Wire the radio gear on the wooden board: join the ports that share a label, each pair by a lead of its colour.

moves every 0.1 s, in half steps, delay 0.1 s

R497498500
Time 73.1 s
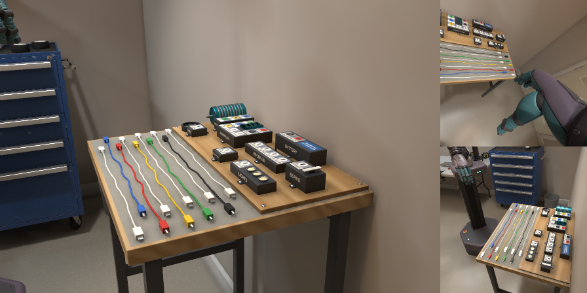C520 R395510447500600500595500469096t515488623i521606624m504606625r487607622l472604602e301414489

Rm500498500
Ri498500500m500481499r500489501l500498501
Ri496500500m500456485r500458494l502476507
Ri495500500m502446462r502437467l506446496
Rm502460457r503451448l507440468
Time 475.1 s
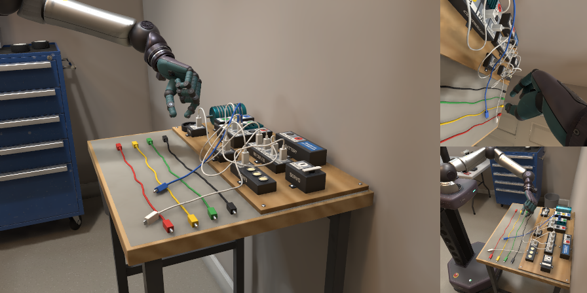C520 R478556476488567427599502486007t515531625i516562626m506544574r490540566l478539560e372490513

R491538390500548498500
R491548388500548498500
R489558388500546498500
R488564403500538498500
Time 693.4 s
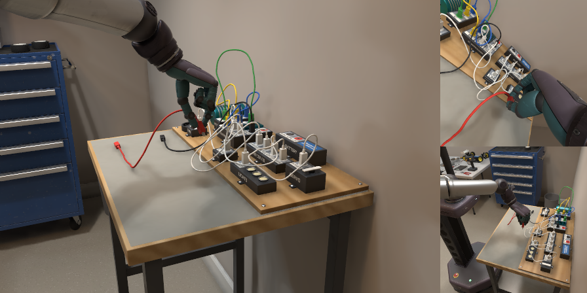C520 R490555463503600493591501542000t515537624i516559625m506545563r490544555l478542551e432484371

R560478597545500521500
R570482594547500521500t502512496i501489496
R582486591547500521500t502510497i501491497
R593494584545500519500i502490497
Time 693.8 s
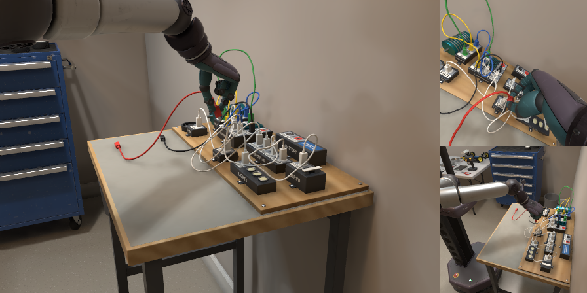C520 R502552481489597522590501543000t515537624i516559625m506545563r490544555l478542551e443499377

R605502582545500519500t502513496i502488496
R609516579543500519500t502515495i502485495
R607532580541500518500t502517493i502483493
R593550574537500516500t503519492i504481492
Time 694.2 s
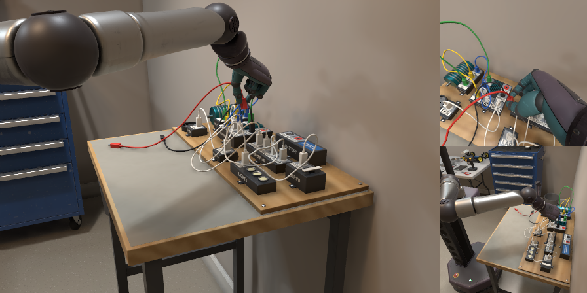C520 R517552494479588542590501543000t515537624i516559625m506545563r490544556l478542551e449510385

R570562566531500512500t503521491i504479491
R545566549521502509500
R524558537512502505500
R509542521
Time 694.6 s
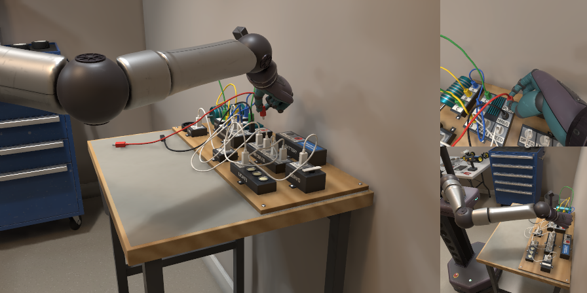C520 R528561505473579555590501543000t515538624i518559625m506545563r490544556l478542551e455525399

R503522512t503514495i500485494
Rt503508498i500491497
hold
Rt502509497i501491497
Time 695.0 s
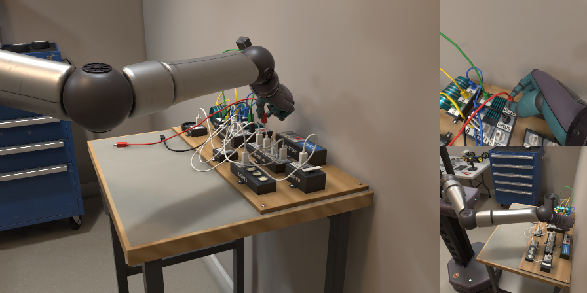C520 R529565507472578557590501543000t515537624i516559625m506545563r490544556l478542551e455529402

hold
R498500500
R498504500
R496510502500500502500
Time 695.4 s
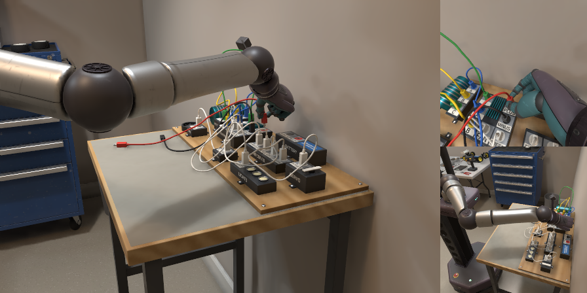C520 R529566507473578557590501543001t516536624i516559625m506545563r490544556l478542551e455529402

R496514502
R498514502
R498512500
R498510498500500498500
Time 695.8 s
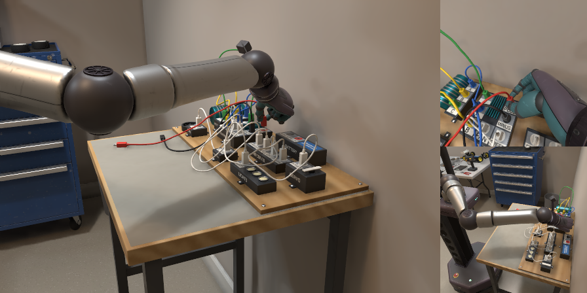C520 R529568508472577557590501543001t516537624i516559625m506545563r490544556l478542551e455530403

R498508496502500496500
R498508494502500494500t501511496i502490497
Rt501513495i502488496
R498506496t500515495i502486495
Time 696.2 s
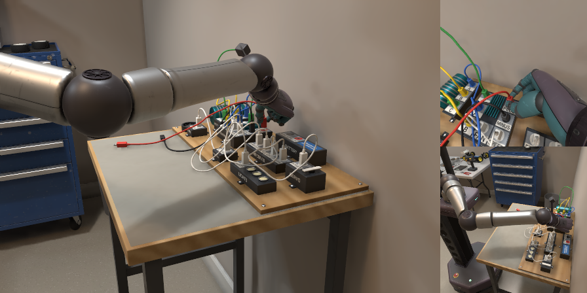C520 R529569507474578557590499543000t516537624i516559625m506545563r490544556l478542551e455531402

Rt500517494i502483494
Rt501519493i503481493
Rt501521491i504479491
R498504500
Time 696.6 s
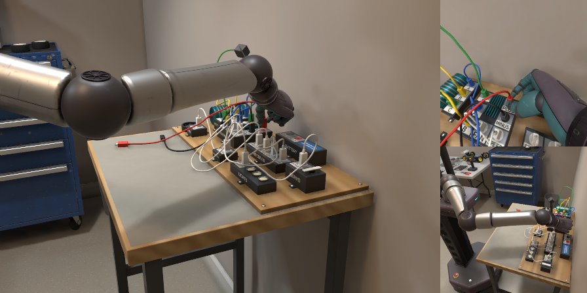C520 R529569507474578558590498543000t516538624i516559625m506545563r490544556l478542551e455532401

hold
Rt501520492
hold
hold
